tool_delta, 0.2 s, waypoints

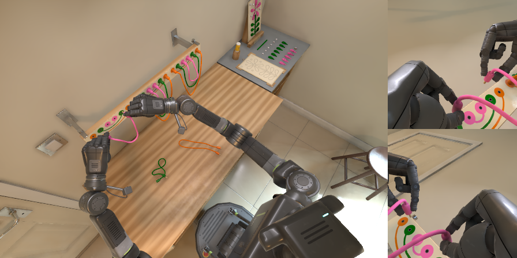R -259 593 386, -94 34 -2, -31 -88 -37, 3, tips 15 32 125, 16 57 126, 7 44 65, -10 42 58, -21 41 52. L -328 608 301, -12 33 94, -16 92 -35, 3, tips 15 -34 124, 16 -57 126, 7 -45 62, -10 -42 56, -22 -42 51. Base. Camera 1100, -2 88 48, 100 2 0

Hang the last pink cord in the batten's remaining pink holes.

R500500500492500507498t501507498i502492497m500500500r500500500l501499500 L495486497506499509497t502486495i503514495m500500500r500500500l501500500 B500500500
